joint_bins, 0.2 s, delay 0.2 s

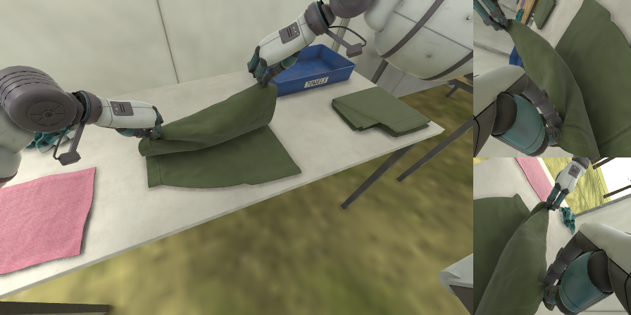R joints 94 72 -52 116 98 -59 -55, 688 -285 245, 48 -2 -88, 8 100 2, 0, tips 21 51 152, 29 68 154, 6 66 153. L joints 91 51 -61 122 68 -58 -28, 686 79 144, 48 2 -88, -9 100 -2, 0, tips 21 -53 151, 31 -70 155, 7 -62 152. Torso joints 392. Base. Head -20 52. Camera 221 -26 535, 58 -21 -78, -34 -94 0

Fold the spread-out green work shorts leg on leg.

115 144 127 144 121 155 119 0 128 128 128 128 128 128 128 128 128 118 132 127 138 103 138 130 0 128 128 128 128 128 128 128 128 128 128 128 128 128 128 128
